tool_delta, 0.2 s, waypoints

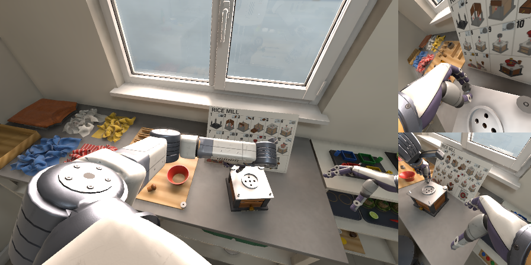R 469 530 277, -43 90 -8, -17 0 99, 96, tips 15 -12 123, 21 106 124, 4 106 125, -13 107 122, -28 104 102. L 150 623 433, 1 100 1, 69 0 -73, 30, tips 15 -24 124, 24 -69 125, 7 -70 125, -10 -40 66, -21 -39 59. Base. Camera 753, 0 69 72, 100 0 0

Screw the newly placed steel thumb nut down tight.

R500499499500500500500t500500500i500500500r500500500l500500500 L499499499500499482499t500500500i500501500m500501500r500500500l500500500 B500500500
